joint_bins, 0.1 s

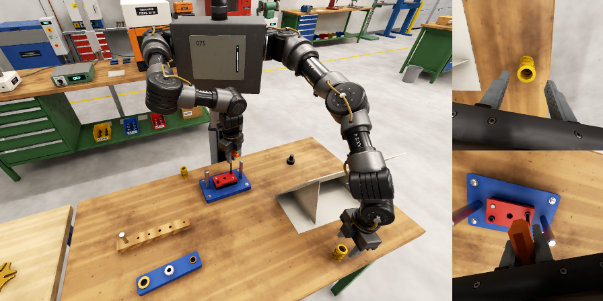R joints 83 -16 -110 105 -74 -11 157, 311 67 1003, 0 0 -100, -80 60 0, 17. L joints 81 27 -132 35 -52 30 -146, 631 472 951, 0 -1 -100, 98 21 0, 55. Torso joints 924. Base. Camera 987 121 1624, -76 -8 -64, -10 100 -1

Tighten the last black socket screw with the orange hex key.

128 128 128 128 128 128 128 0 128 128 128 128 128 128 128 127 128 128 128 128
